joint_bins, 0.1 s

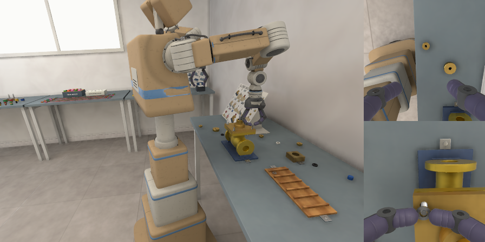R joints 100 22 -116 96 -67 7 2, 398 -202 156, 0 0 -100, -95 31 0, 10, tips 0 -14 130, 0 12 131. L joints 132 36 -116 123 -72 27 -18, 327 250 316, 0 0 -100, 97 -23 0, 50, tips 0 33 146, 0 -33 147. Torso joints 637. Base. Camera -219 -879 504, 32 89 -34, 93 -36 -5

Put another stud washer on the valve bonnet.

126 127 127 126 129 126 127 0 128 128 128 128 128 128 128 128 128 128 128 128 128 100 128 128 128 128 128 128 128 128 128 128
